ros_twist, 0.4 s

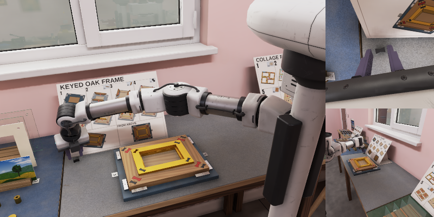R 706 590 36, 38 8 -92, 21 -98 0, 32. Base. Camera -177 466 613, 87 -23 -44, -28 -96 -5

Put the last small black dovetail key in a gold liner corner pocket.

twist: {linear: {x: 0.000, y: 0.000, z: -0.034}, angular: {x: -0.01, y: -0.02, z: 0.00}}
gripper: {position: 0.032}
cmd_vel: {linear: {x: 0.000, y: 0.000}, angular: {z: 0.000}}
